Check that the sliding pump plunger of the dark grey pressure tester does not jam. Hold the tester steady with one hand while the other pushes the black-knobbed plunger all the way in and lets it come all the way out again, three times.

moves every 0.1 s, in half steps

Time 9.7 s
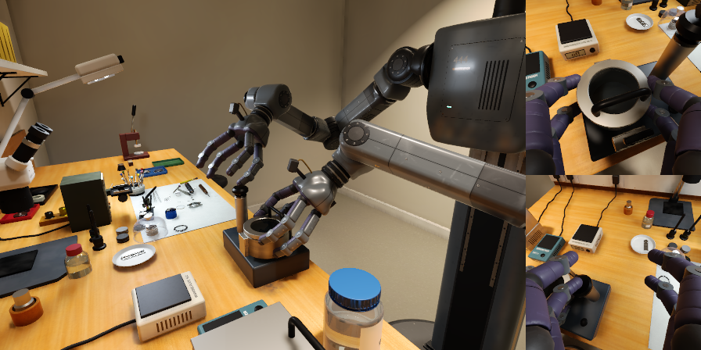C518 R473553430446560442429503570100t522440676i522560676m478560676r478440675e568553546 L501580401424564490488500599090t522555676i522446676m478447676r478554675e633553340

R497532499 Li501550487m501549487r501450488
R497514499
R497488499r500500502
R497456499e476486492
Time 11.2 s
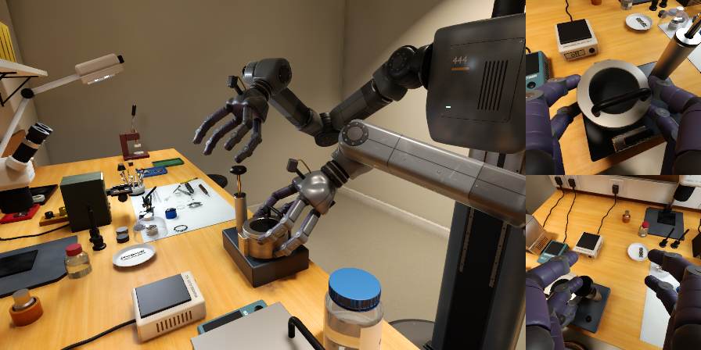C518 R473537430445562444428500570100t522440676i522560676m478560676r478440676e561549543 L501580401424564491488500599090t522555676i522446676m478447676r478554675e633553340

hold
hold
Li501550488m501549488r501450489
Li501550488m501549488r501450489
R501496502 L501510497t500485499i501526497m501526497r501474497
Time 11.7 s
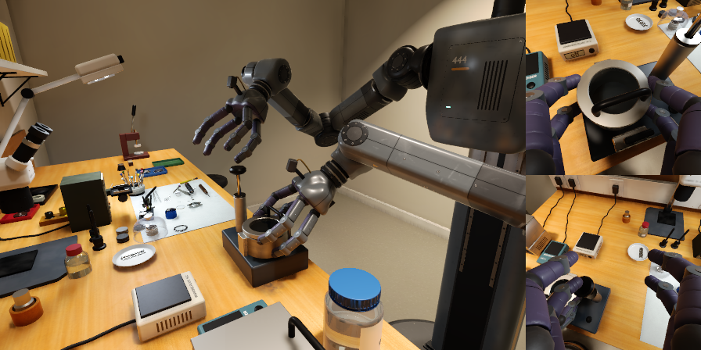C518 R473537429445562444428500570100t522440676i522560676m478560676r478440676e561549543 L501580402424564490488500599090t522555676i522446676m478447676r478554675e633553340

R504484505 L503504497t500499500i500501500m500501500r500499500
R510472509 L506498498t500501500i500499500m500499500r500501500
R514464514 L511494500t500502500i500497500m500497500r500502500
R520460520t500492500i500509500m500509500r500492500 L524482502t500503500i500497500m500497500r500502500
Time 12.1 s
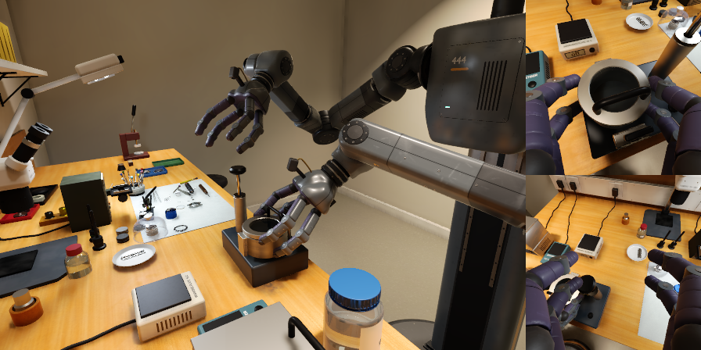C518 R475531432445562444428500570101t522440676i522560676m478560676r478440676e560547544 L502580402424564490488500599096t522559676i522443676m478445676r478557675e633553339

R526456524t500483500i500517500m500517500r500483500e500490513 L542466504t500507500i500492500m500491500r500508500
R529456526t500475500i500524500m500524500r500476500 L555454505t500511500i500489500m500488500r500511501
R529460528t500483501i500520500m500520500r500480500 L562448507t500507500r500509500
R528462530t500491500 L567444507
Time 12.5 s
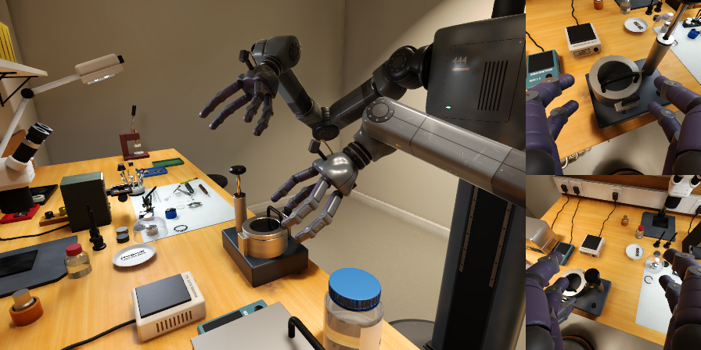C518 R481522438445562444428500570151t522415677i522585676m478585676r478415676e561544548 L514569403423564491488500599116t522568676i522433676m478434676r478567676e637551335

R528464530t500494499r500496500 L568442511
R527466528t500496499i500501500m500501500 L567442509t500504500i500495500m500494500r500505500
R527470526t500498499 L567446507t500513500i500487500m500486500r500513500
R523476521t500501500e507500506 L556454507t500519500i500481500m500480500r500519500
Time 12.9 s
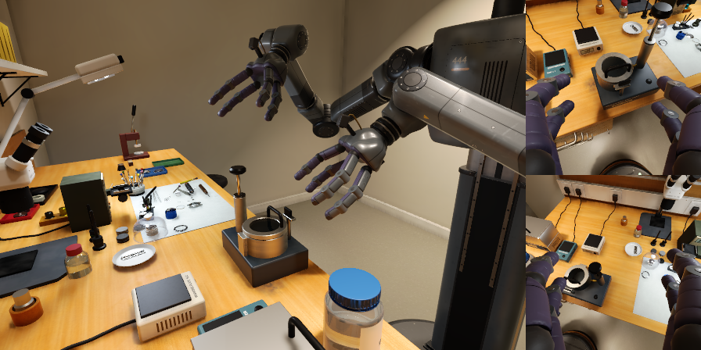C518 R487514444445562444428500570151t522412676i522587676m478587676r478413676e563542552 L529557405423563491488500599133t522576676i522424676m478424676r478576676e641548331

R517482517 L543464506e507496495
R508490510 L525478504r500508500e504500499
R502498506 L509490501m500499500
L502498499
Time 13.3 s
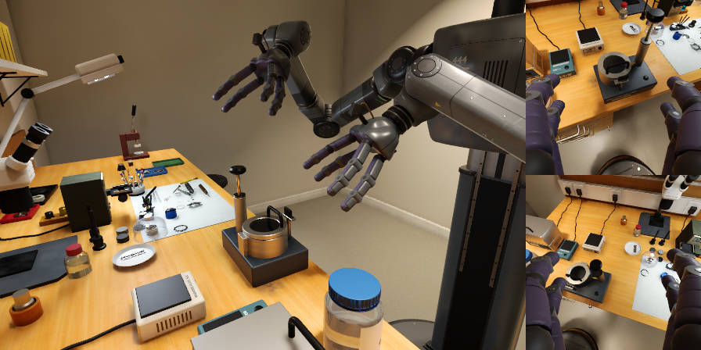C518 R489512446445562444428500570151t522412676i522587676m478587676r478413676e563542552 L533553405424564491488500599151t522588676i522413676m478412676r478588676e642548330

hold
hold
hold
R502498499
hold
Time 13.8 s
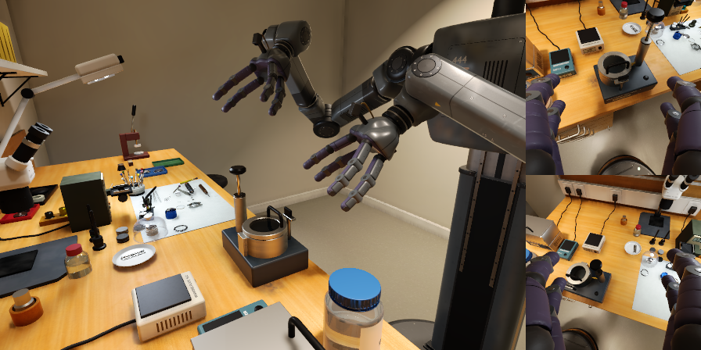C518 R489512446445562444428500570151t522412676i522587676m478587676r478413676e563542552 L534553405424564490488500599151t522588676i522413676m478413676r478588676e642548330

R503498501
hold
hold
hold
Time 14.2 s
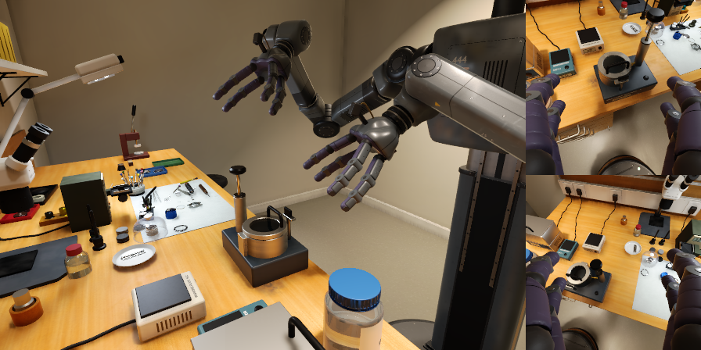C518 R489512446445562444428500570151t522412676i522587676m478587676r478413676e563542553 L534553405424564490488500599151t522588676i522413676m478413676r478588676e642548330

hold
hold
hold
hold
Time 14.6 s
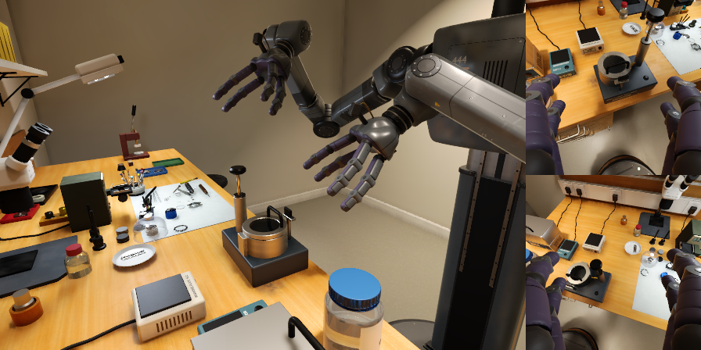C518 R489512446445562444428500570151t522412676i522587676m478587676r478413676e563542553 L534553405424564490488500599151t522588676i522413676m478413676r478588676e642548330

hold
